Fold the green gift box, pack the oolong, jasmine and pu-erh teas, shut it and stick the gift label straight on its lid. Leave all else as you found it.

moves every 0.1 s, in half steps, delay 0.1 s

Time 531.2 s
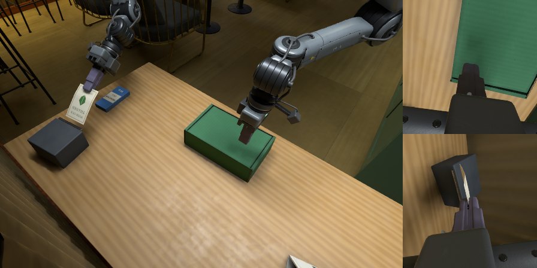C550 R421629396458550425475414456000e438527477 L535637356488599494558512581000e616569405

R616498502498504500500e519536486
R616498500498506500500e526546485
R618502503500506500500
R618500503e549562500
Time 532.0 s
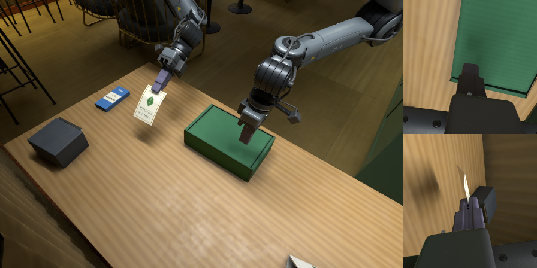C550 R473629398452551428472414458000e460552481 L535637356488599494558512581000e616570405

R616500504498504502500e620560542
R616500502500504500500e628548542
R613502489500504500500e636540533
R610504472e643532518
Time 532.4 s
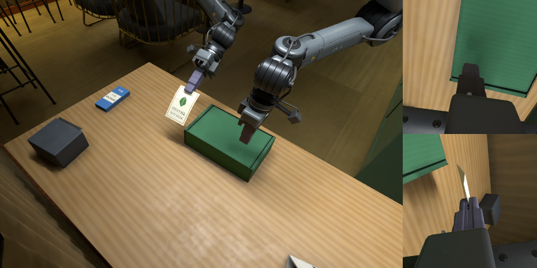C550 R499629398450550429471413459000e488563489 L535637356488599494558512581000e616570405

R604508453e643522502
R597512439500500500500e634516477
R594512432
R590510435500500500500
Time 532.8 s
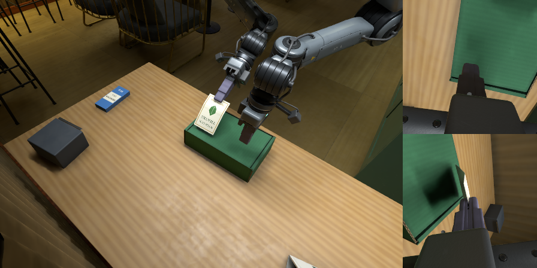C550 R522631387449550430471413460000e517567485 L535637356488599494558512581000e616569405

R553506460
R517502487
hold
hold
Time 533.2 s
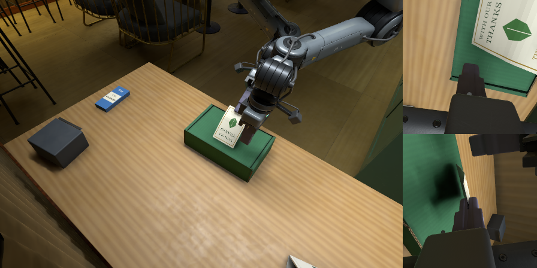C550 R531632380449550430471413460000e524568479 L535637356488599494558512581000e616569405

R500516502 L480504516
R499532506 L458508534
R502540511 L448518542
R510542512 L452526541
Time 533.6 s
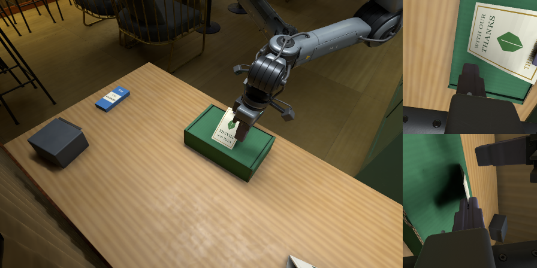C550 R531637381449550430471413460000e526568478 L528638361488599494558512581000e612570403

R511540515 L466532534
R509534514 L479536522
R506524509 L492536510500502500500
R503514505 L497532503
